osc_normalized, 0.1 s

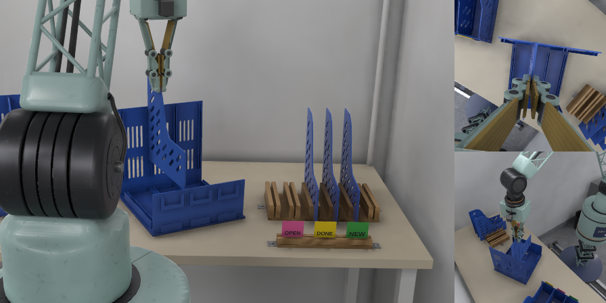R 424 -667 328, 0 0 -100, -48 -88 0, 2. Base. Camera -585 537 693, 52 -79 -33, -83 -56 3

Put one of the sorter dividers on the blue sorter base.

[-0.005, 0.003, -0.068, 0.000, 0.000, 0.000, 1.00, 0.000, 0.000, 0.000]
